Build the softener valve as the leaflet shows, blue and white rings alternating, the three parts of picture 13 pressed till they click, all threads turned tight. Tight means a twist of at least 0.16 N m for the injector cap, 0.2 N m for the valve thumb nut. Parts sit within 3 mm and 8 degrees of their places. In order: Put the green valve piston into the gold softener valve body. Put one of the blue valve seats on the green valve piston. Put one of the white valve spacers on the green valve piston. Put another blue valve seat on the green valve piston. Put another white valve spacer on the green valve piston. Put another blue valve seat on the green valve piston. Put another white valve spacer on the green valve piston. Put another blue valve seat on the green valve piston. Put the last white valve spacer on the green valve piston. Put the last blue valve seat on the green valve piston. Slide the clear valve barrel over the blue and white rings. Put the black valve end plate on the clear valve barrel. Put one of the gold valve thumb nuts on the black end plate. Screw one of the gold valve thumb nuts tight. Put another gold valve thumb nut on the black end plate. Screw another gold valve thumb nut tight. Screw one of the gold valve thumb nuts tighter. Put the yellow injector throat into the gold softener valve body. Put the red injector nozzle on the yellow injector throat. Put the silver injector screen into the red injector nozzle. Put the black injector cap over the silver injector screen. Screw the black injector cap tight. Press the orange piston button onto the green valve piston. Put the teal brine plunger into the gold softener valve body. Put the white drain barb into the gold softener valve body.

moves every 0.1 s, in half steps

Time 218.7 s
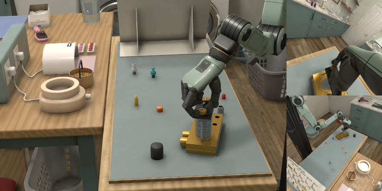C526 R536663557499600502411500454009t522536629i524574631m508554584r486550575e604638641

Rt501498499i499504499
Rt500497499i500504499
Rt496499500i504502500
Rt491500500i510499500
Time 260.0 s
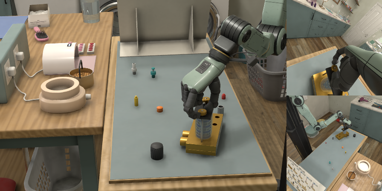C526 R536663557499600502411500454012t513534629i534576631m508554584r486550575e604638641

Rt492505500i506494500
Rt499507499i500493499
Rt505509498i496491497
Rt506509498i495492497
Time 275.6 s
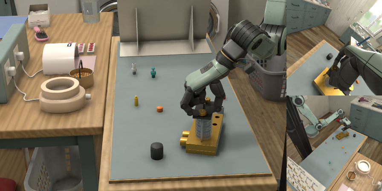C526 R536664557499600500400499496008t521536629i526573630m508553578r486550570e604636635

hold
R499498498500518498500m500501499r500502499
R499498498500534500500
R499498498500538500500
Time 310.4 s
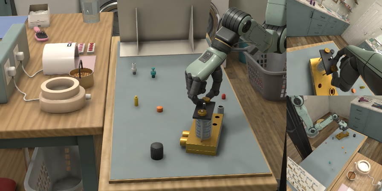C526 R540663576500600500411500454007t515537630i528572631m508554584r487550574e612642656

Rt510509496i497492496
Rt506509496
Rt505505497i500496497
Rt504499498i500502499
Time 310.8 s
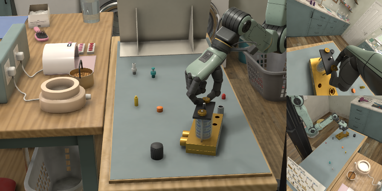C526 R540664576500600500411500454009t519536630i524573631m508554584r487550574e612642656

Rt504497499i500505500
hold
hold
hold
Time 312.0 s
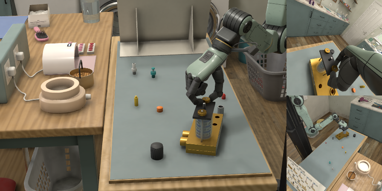C526 R540663576500600500410500456012t522532629i524574631m508552590r487548580e612642656

R500500500500506500500i501494499
R500500500500504500500t500505498i500496497m500500499r500500499
R500500500500504500500t501512495i502490494m500500496r500500497
R500500502500510500500t502519492i503485491r500500496
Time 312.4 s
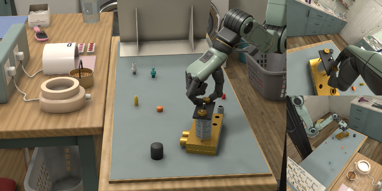C526 R541664576500600500409500460009t522534629i524572631m508553588r487548579e612642656

R500500500500516500500i503483491m500500496r500500496
R500498500500524500500t502518492i503482490m500500496r500500497
R498498500500532500500m500500496r500500497
R498500500500536500500m500500496r500500497
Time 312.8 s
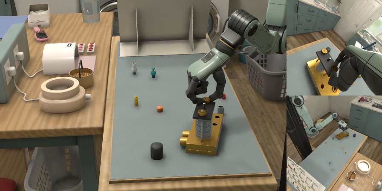C526 R541664576500600499403500477008t521535629i524572630m508553583r487548574e612642654

R500498502500538500500m500500496r500501497
R500498502502528500500i503483491m500500496r500501497
R498500500
Rm500501497r500501497
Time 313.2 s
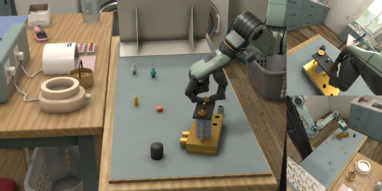C526 R541664576500600500400500496008t521535629i524572630m508553578r487549570e611641650

hold
hold
R498500500500512500500r500502499
R500500502500528500500
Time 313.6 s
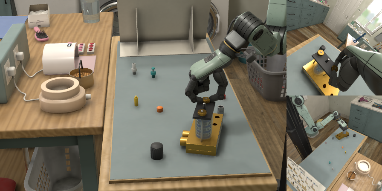C526 R541664576499600500400499500008t521535629i524572630m508554576r487551568e610641649

R500500502500536500500
R500500500500538498500
R500498500500526498500
R500498500500510500500
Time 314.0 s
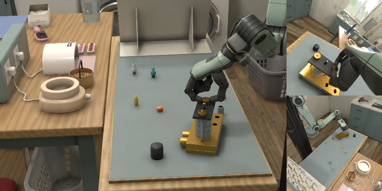C526 R541664576500600500403500524008t521536629i524572631m508554576r487552567e608639644

hold
hold
hold
R500500502500504500500
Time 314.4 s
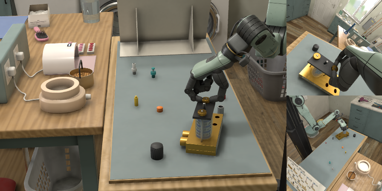C526 R541664576499600500403499525008t521536629i524572631m508554576r487552567e608639644

R500500502500516500500
R502498500500526498500
R502498500500520498500
hold
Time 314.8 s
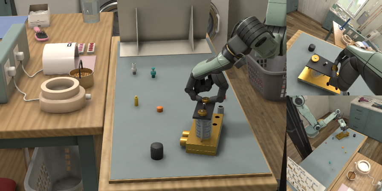C526 R541664576500600500408500538008t521536629i524573631m508554576r487552567e607638640

Rt505518491
hold
hold
Rt502509496i502491496
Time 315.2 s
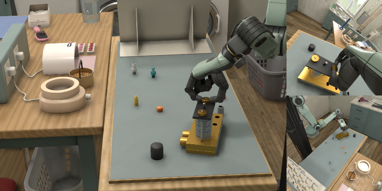C526 R541664576500600500407500538009t522536629i524573631m508554576r487552567e607638640

Rt499500500i500499500
Rt500499500i499500500
R500500500t500499500
Rt500499499i500500499
Rt500499499
Rt500495500i500504499m500500501r500500501
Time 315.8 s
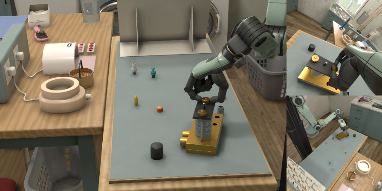C526 R541663576500600500407500538012t521533629i524575631m508554576r487552567e607638640

Rt501494500i500508499m500499506r500498505
Rt501496500i499507499m500500507r500499506
Rt501501500i499503500m500500507r500499506
Rt500503500i499499500m500500507r500499506
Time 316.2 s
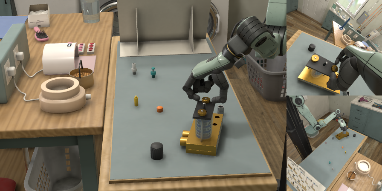C526 R542663576500600500407500538021t522528629i523582630m508553582r487551573e607638640

Rt500503500m500499506r500498505
Ri500499500r500498504
hold
hold
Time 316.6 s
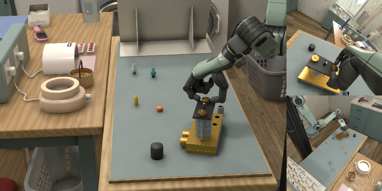C526 R542663576500600500407500538016t522532629i523581630m508552589r487548579e607638640

R498500500500484500500
R498500500500470500500
R500500502500464500500
R500500500500464500500
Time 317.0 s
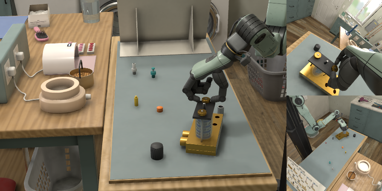C526 R541663576500600500401500516016t522532629i523581630m508552589r487548579e609640644

R500500500500464502500
R498500500498464501500
R498500500498464500500
R498500500500464500500
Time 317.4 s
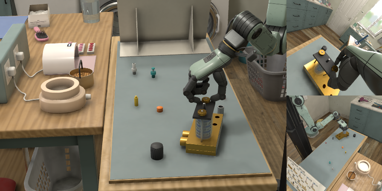C526 R541663576500600500401500488016t522532629i523581630m508552589r487548579e611641651

R500500502500464500500
R500500500498464500500
R498500500498464500500
R498500500500464500500
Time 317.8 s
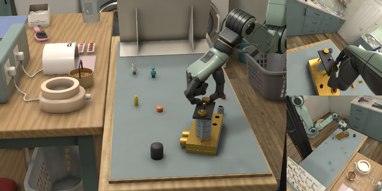C526 R541664576500600500408500460016t522532629i523581630m508552589r487548579e612642655

R498500500500464500500
R498500500498464500500
R500500500498464500500
R500500500500468500500
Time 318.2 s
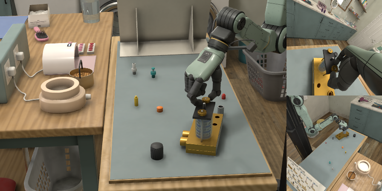C526 R541663576500600500421500439016t522531629i523581630m508552589r487548579e612642657

R500500500500482500500
hold
R500500500
R500500500500500500500
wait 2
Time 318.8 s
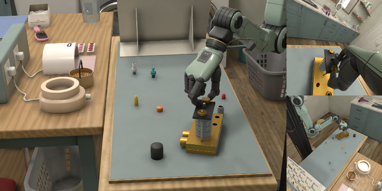C526 R540663576500600500426500432016t522531629i523581630m508552589r487548579e611642658

R500500500500504500500t500502500i500497500
R500500500500508500500t500504500i500495501
R500500500500506500500t500501500
R500500500500504500500t500498500i500495500
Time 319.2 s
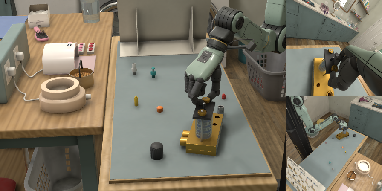C526 R541663576500600500424500435013t522533629i523577631m508552589r487548579e611642658

R500500500500504500500i501494499
R498500500500506500500i501494500
R500500500500512500500t501503499i501497499
R501500502500518500500t501511496i501492495m500500498r500501498
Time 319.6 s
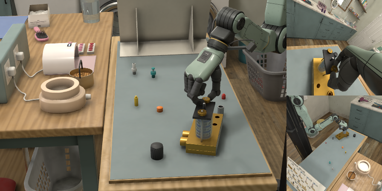C526 R540663575500600500420500440012t522531629i524572631m508552589r487548579e612642657

R501500502500526500500t502517493i503487491m500500496r500500496
R502500500500534500500t502517493i503485491
R500498500500538500500t502517493i503482491m500500496r500500497
R500498500500536500500t503517493m500500496r500500497
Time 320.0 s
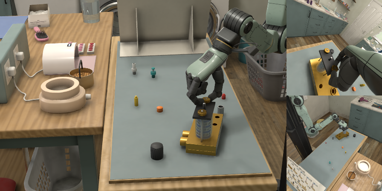C526 R541664576500600499408500461008t521535628i525572630m508552585r487548575e612642656

R500498500500522500500m500500496r500500497
Rm500500496r500501497
Rt505517492m500500496r500501497
hold
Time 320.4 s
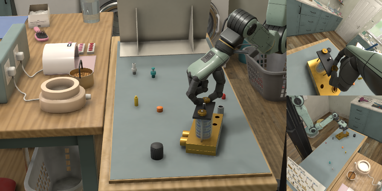C526 R541663576500600499405500470007t520536629i526572631m508552579r487549571e612642655

Rm500501497r500501497
R498500500502508500500
R500500500502524500500
R500500500500534500500t506517491m500501499r500502499
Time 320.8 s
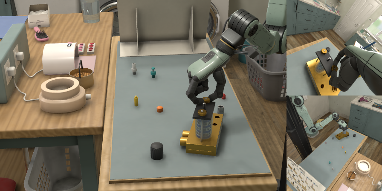C526 R541663576500600500402500478008t520536629i526572631m508553576r487550568e611642653

R500500500500538500500
R500500498500532500500
R499500498500516500500
hold
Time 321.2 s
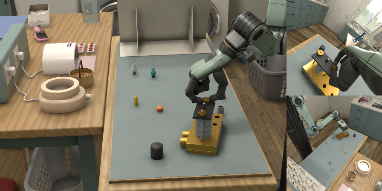C526 R541664576499600499400499499008t521536629i526572631m508554576r487552568e611641650

hold
hold
hold
R499500498500516498500
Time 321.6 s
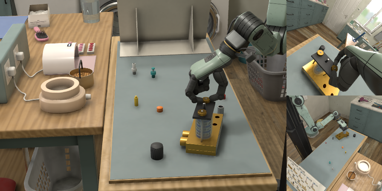C526 R541664576499600499400499499008t521536629i526572631m508554576r487552568e611641650

R500500498500534498500
R501500496502538500500
R499500498502536500500
R499500498500522500500t506517492i501483491
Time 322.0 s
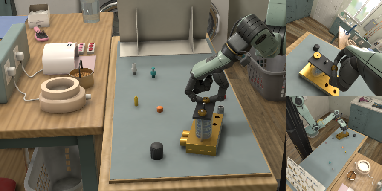C526 R541664576499600500403499525008t521536629i526572631m508554576r487552568e609640644

hold
R499500498500502498500
hold
hold
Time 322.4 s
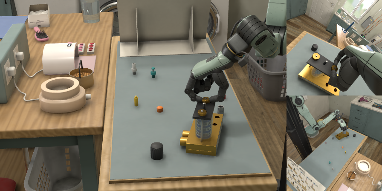C526 R541664576500600499404500528009t522536629i526572631m508554576r487552568e608639643

R499500498500512500500
R499500498500522500500
R499500496502516499500
hold
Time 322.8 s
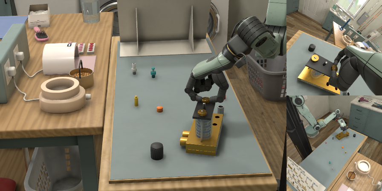C526 R541664576499600500407499538009t522536629i526572631m508554576r487552568e607638640

R499500498500502500500
hold
hold
Rt505514494i501485492
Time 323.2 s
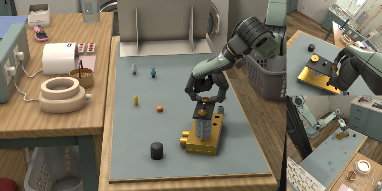C526 R541664576499600500408499538009t522536629i526572631m508554576r487552568e607638640

Rt502505498i500494498
Rt500499500i500499500
Ri501500500
Rt500499499i500500499
Rt501499499i500500499
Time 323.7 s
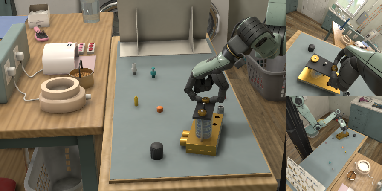C526 R541663576499600500408499538012t521534629i526574631m508554576r487552568e607638640

Rt501497500i500502500
Rt501494500i499507499m500499503r500499503
Ri498509499m500499507r500498506
Rt501499500i498505500m500500507r500499506
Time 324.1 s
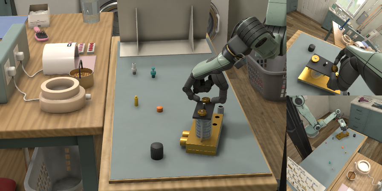C526 R541664576499600500408499538021t522528629i525582630m508553581r487550572e607638640

Rt500502500i498501500m500500507r500499506
Rt500503500i499499500m500500506r500499506
Ri499499500m499499506r500498505
hold
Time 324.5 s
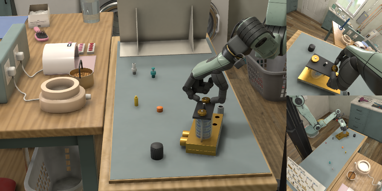C526 R541664576499600500408499538018t522531629i523582631m508553588r487549579e607638640

Rt500501500
R500500500500498500500
R500500500500484500500
R500500500500470500500
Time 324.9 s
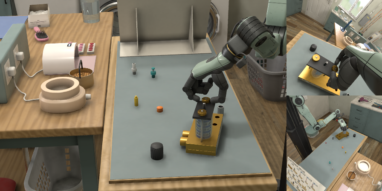C526 R541664576500600500405500530016t522532629i523582631m507552589r487548579e608639641

R500500502500464500500
R498500501500462500500
R498500500500462500500
R500500498498462500500
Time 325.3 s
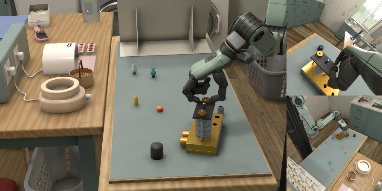C526 R541664576500600500400500501016t522532629i523582631m507552589r487548579e610641647

R500500500498464500500
R500500500500464500500
R500500502500462500500
R498500500498462500500
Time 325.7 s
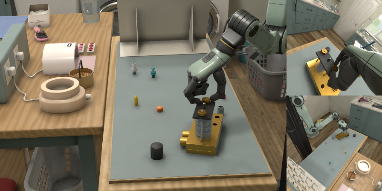C526 R541664576500600501403500476016t522532629i523582631m507552589r487548579e611642653

R498500500498464500500
R500500502500464500500
R500500500500462500500
R498500500498464500500
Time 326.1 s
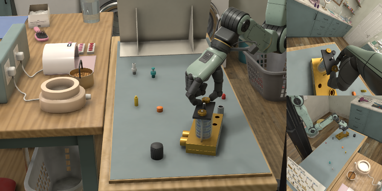C526 R541664576500600500416500446016t522532629i523582631m507552589r487548579e612642657

R498500500498478500500
hold
hold
R500500500500504500500i500498500
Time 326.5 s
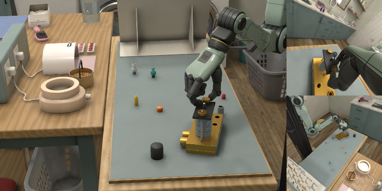C526 R540663575500600500419500441016t522531629i523581631m507552589r487548579e612642657

R500500502500508500500i501495500
R500500502500508500500i501495500
R500500500500506500500i501495500
R500500500500504500500t500499500i500495500
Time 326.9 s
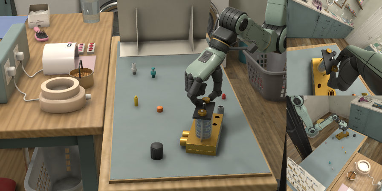C526 R540663576500600500416500445014t522531629i524576631m507552589r487548579e612642657

R500500500500506500500i500495500
R500500500500512500500i500495500
R502500500500518500500t500505499i500497498
R502500500500526500500t501512496i502491495m501500497r500501497
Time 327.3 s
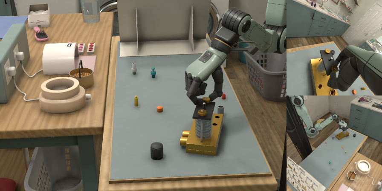C526 R540664576500600499411500455011t522532629i524573631m508552589r487548579e612642657

R501500502500534500500t502518493i503485491m501500496r500500496
R502500500500536500500t502517493i503484491m500500496
R500498500502534500500t502518493i503482491m500500496r500500497
R500498500502522500500t503517493m500500496r500500497
